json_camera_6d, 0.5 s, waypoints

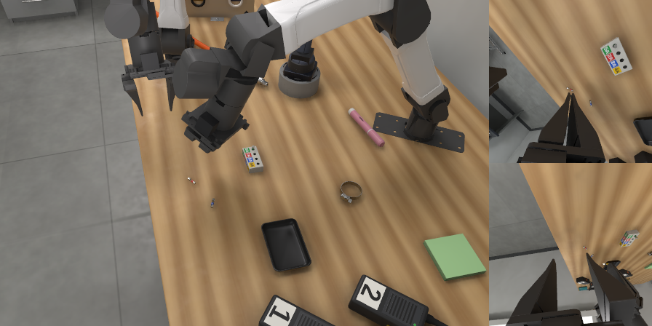R -176 -110 847, 11 93 35, 95 -20 23, 54. L -56 -44 815, -38 60 70, 77 63 -12, 4. Camera 663, 2 -67 -74
{"right": {"position": [-0.176, -0.110, 0.847], "rotation": [-0.284, -0.308, 0.908, 0.952, -0.202, 0.229], "gripper": 0.054}, "left": {"position": [-0.056, -0.044, 0.815], "rotation": [0.512, -0.494, 0.702, 0.770, 0.627, -0.120], "gripper": 0.004}}

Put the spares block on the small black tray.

{"right": {"position": [-0.080, -0.099, 0.873], "rotation": [-0.320, -0.315, 0.894, 0.946, -0.166, 0.280], "gripper": 0.054}, "left": {"position": [-0.026, -0.045, 0.772], "rotation": [0.145, -0.850, 0.506, 0.919, 0.306, 0.251], "gripper": 0.000}}
